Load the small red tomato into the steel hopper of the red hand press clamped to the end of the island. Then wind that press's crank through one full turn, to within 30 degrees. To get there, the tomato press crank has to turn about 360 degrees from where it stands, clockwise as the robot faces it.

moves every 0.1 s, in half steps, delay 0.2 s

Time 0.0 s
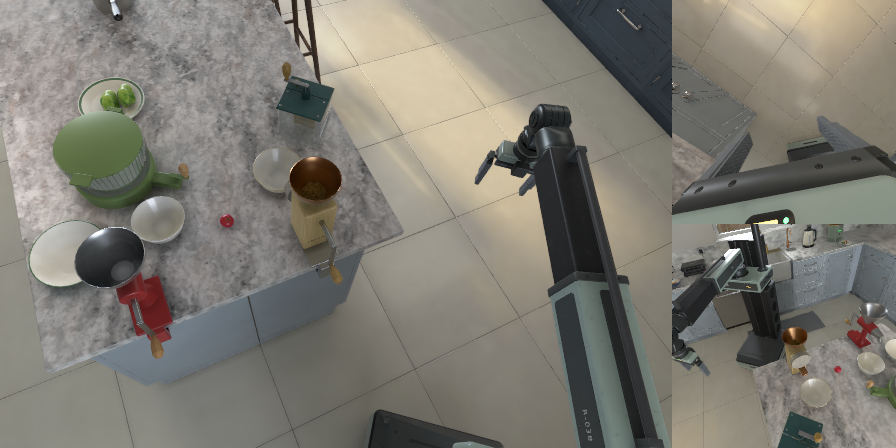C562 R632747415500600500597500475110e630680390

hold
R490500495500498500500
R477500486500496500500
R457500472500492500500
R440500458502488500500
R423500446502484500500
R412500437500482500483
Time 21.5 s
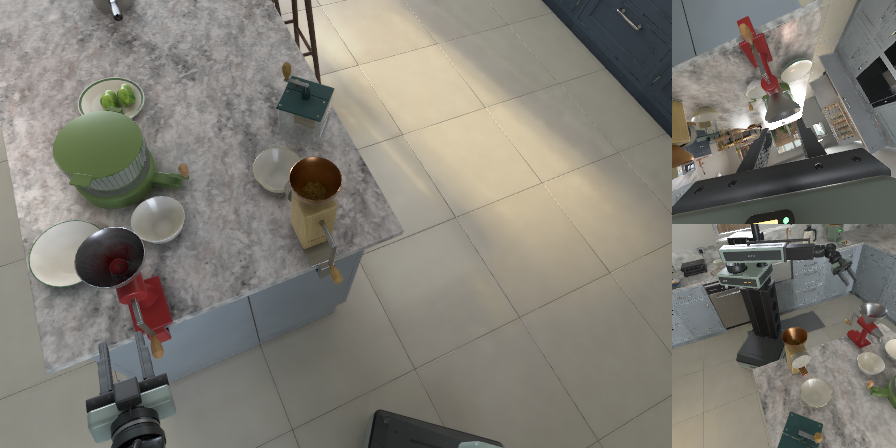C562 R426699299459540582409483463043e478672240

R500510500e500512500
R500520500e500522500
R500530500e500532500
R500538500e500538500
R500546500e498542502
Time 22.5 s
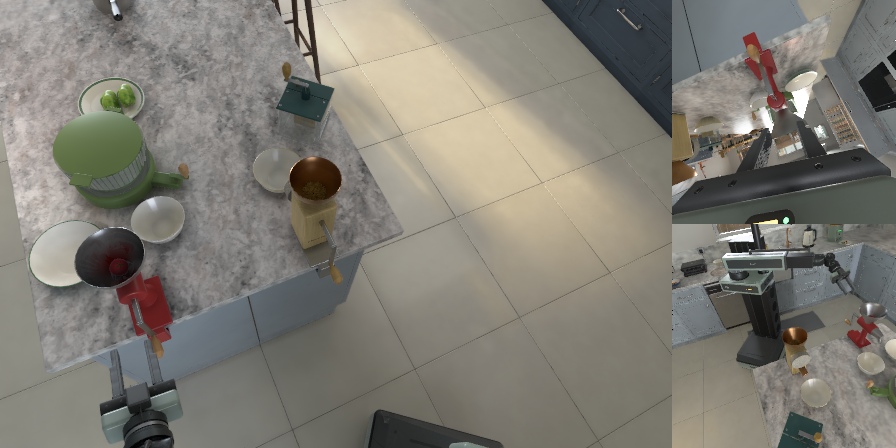C562 R425714299460541582409483463043e477685240

R500552500e500546500
R500552500e500546500
R500550500e500546500
R500550500e500546500
R500550500e500546500
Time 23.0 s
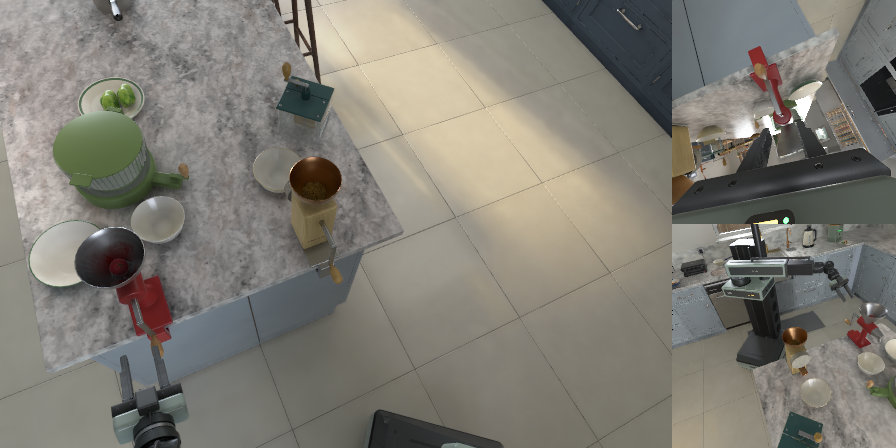C562 R425727298460542582408483463043e477698240

R502550500e500546500
R502550500e500546500
R500550500e498546500
R500552500e498546500
R500550500e498546500
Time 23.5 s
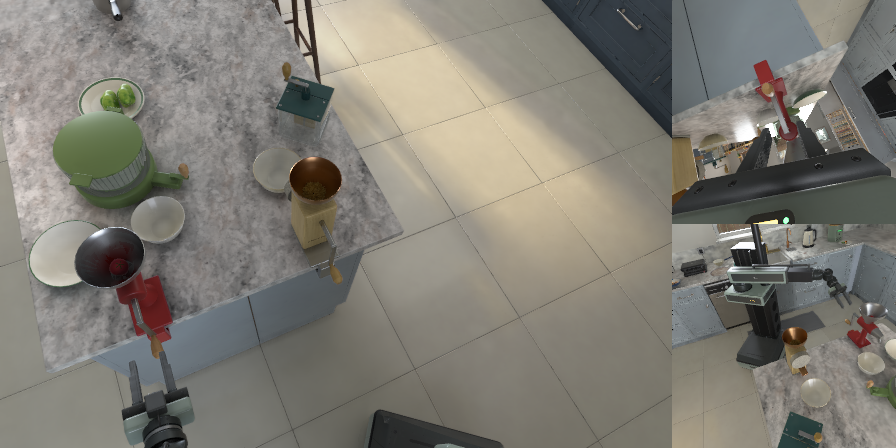C562 R426739298460541582409483463043e478710240

R500550500e498546500
R500550500e498546500
R500550500e498546500
R500550500e498546500
R500550500e498546500
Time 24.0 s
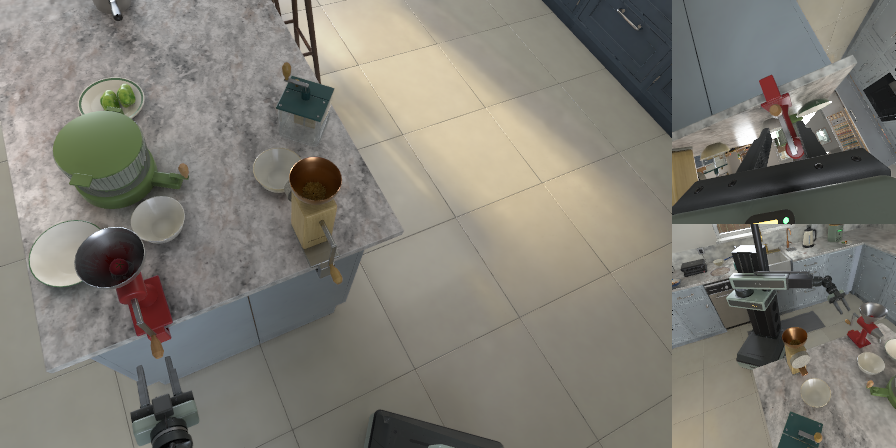C562 R425752298460541582409483463043e478723240

R500548500e500546500
R500542500e500546498
R500534500e500542498
R500522500e500526498
R500510500e500512500
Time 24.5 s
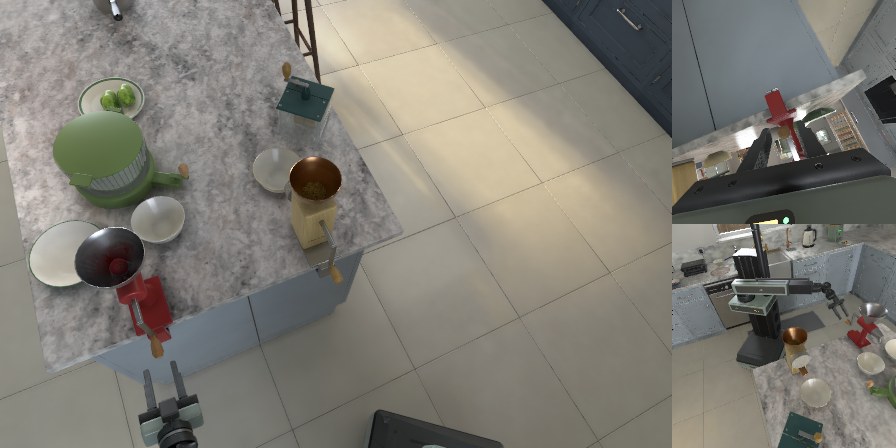C562 R425764298459540582409483463043e478735240

hold
hold
R497500510
R494500524
R486498539500500502500
R481498550
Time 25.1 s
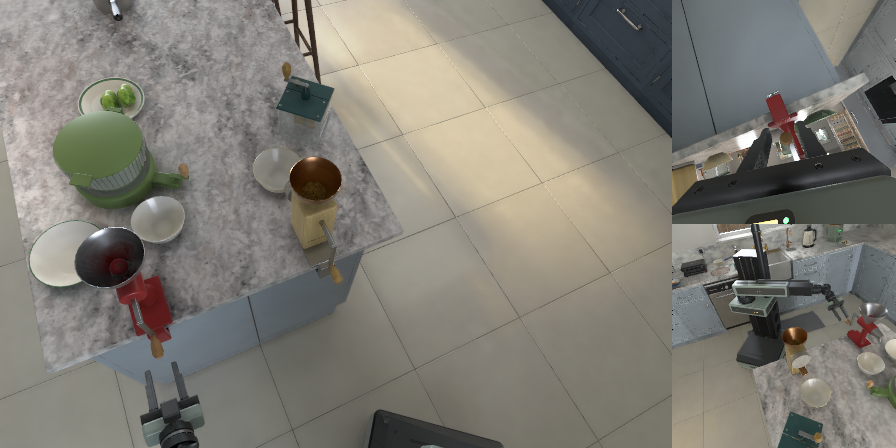C562 R425766299459540582409483463043e477739240

R481498552500498502500
R484498545500498502500
R489498531
R492500519
hold
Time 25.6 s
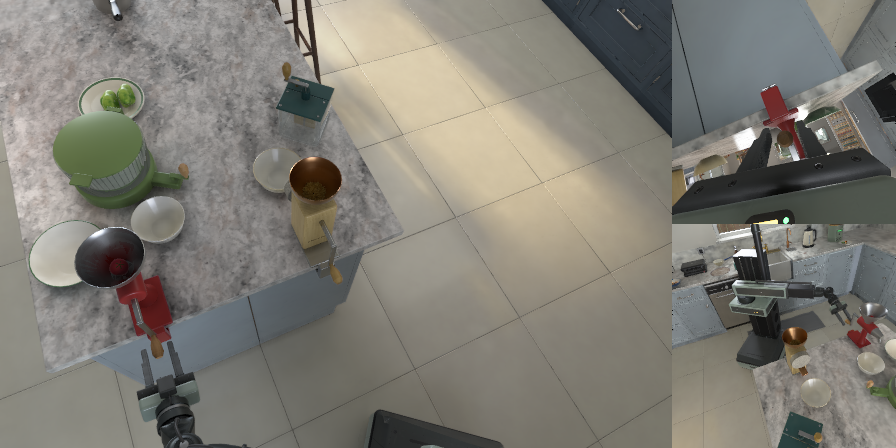C562 R421765311458540582409482462043e474739250

hold
R500498500500500500479
hold
hold
R500500500
hold
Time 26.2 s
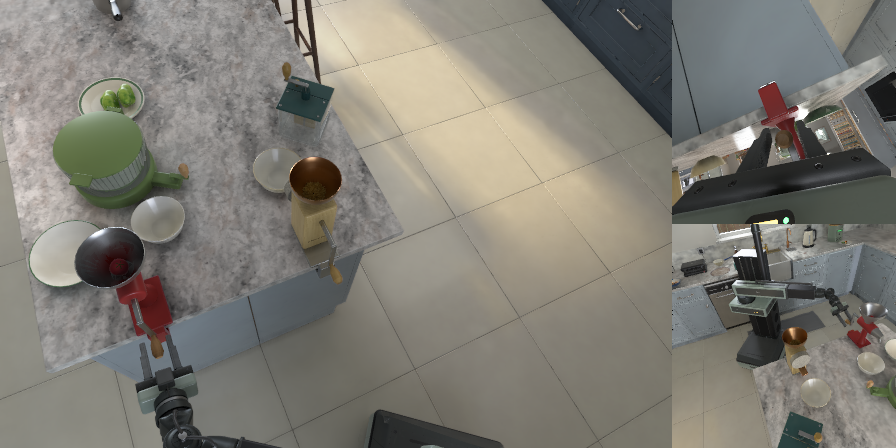C562 R420765313458540582409481462043e473739253

hold
hold
R500500500500500500497
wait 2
R492500497495498510500
R481500492490496519500
R469498485485492531500
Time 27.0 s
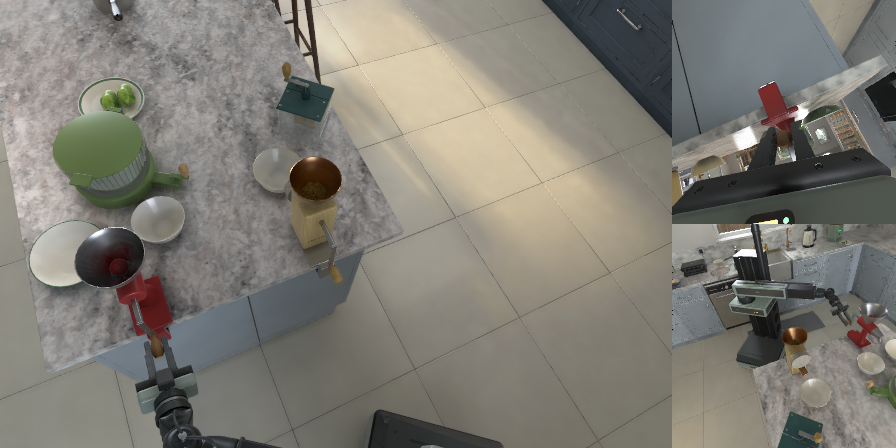C562 R420765313458540582409481462025e473739253

R460494482478488538500
R452488477471484547500
R446478473465480553500
R445470471460476556500
R449462471458474556500
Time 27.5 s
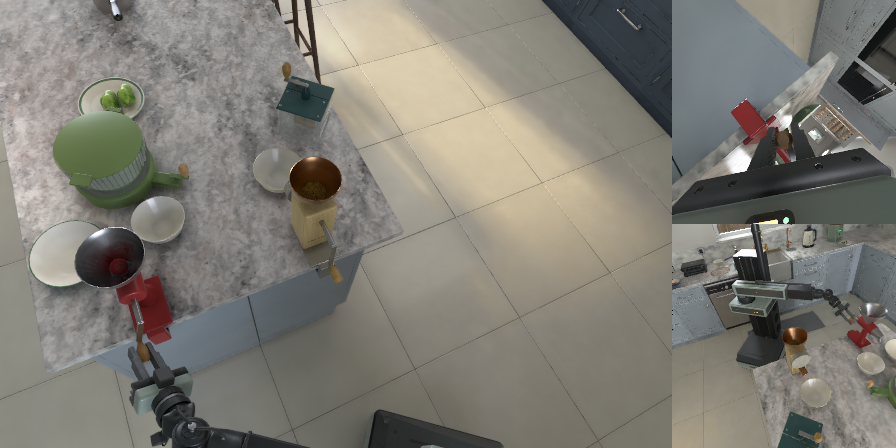C562 R410764309438537569425446462025e476739255

R450454473459474554500
R454444475459474554506
R464434478461478552500
R471430483463484549500
R483438490472490539500
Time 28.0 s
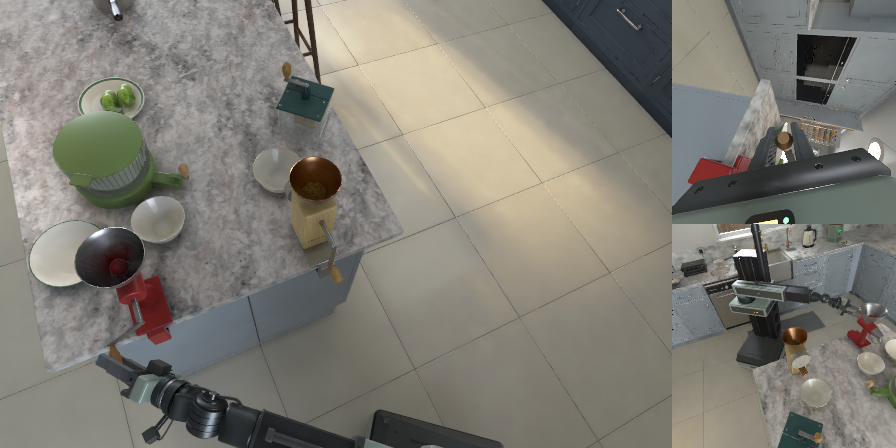C562 R398753302411521541469407480025e481739265

R492454497483496527500
R500466500490498517500
R502472502490500515500
R502474502490500515500
R502474502491502513500
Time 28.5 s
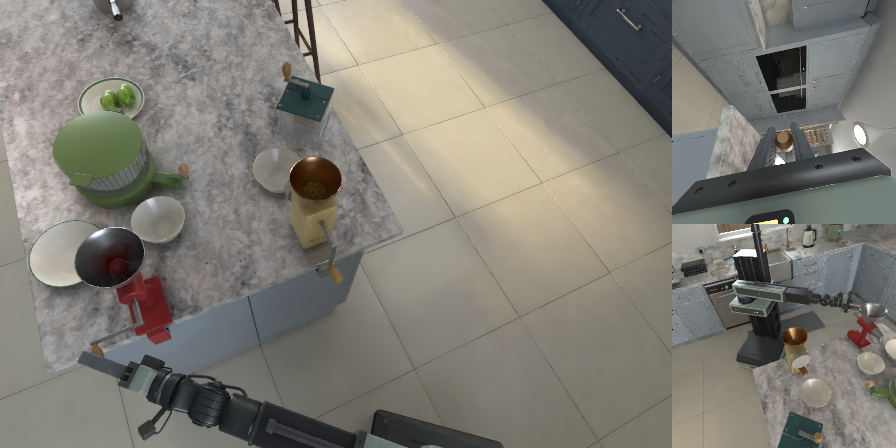C562 R394740300406502533497400498025e481739269

R504476504491504513500
R504474504489504515500
R508462505482508524500
R515444510470514535500
R525436514464518545500
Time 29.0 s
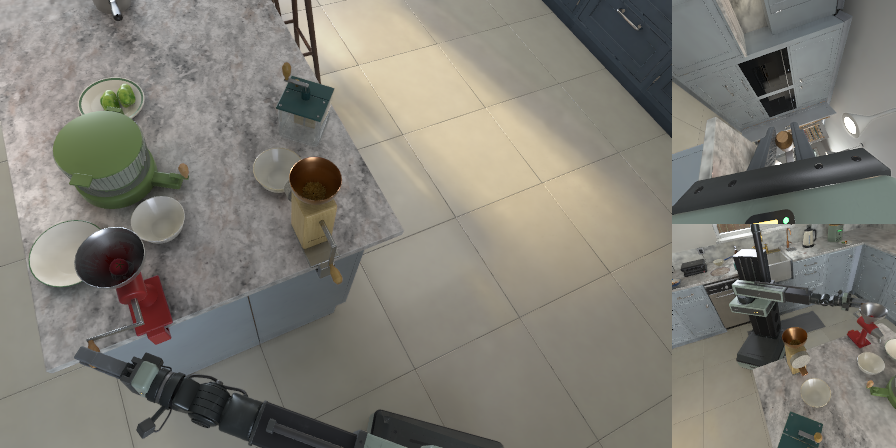C562 R395733300406492534512401509025e482739269

R534438519459522552500
R542444522456526556500
R546454525456526558500
R550460525458524558500
R554468525460520560500
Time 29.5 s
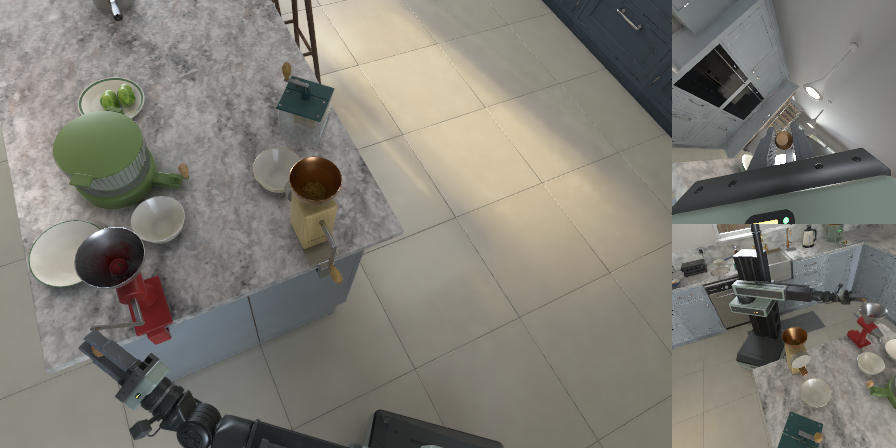C562 R403719305424470558556424533025e479739260

R558472528462516565500
R560480528463512567500
R560488526465508567500
R560498526467504567500
R560504526467502567500
